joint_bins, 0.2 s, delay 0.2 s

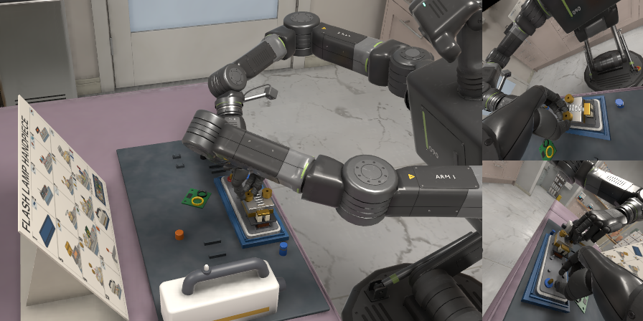R joints 101 67 -86 103 128 -52 -58, 523 -206 53, 5 26 -97, 21 94 26, 3, tips 15 34 124, 16 61 125, 6 44 74, -10 40 66, -21 39 60. L joints 111 -10 -81 35 121 -105 -100, 548 -92 101, -1 -1 -100, 88 48 -1, 9, tips 15 -34 124, 23 -62 126, 5 -53 124, -10 -43 56, -22 -42 51. Torso joints 93. Camera 922 867 950, -28 -75 -60, -94 33 3

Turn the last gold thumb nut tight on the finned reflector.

128 128 128 128 128 128 128 49 128 128 128 128 128 128 128 128 128 128 128 128 128 128 128 128 154 123 171 133 166 182 28 127 137 130 128 121 130 128 125 129 128 128 128 128 128 128 128
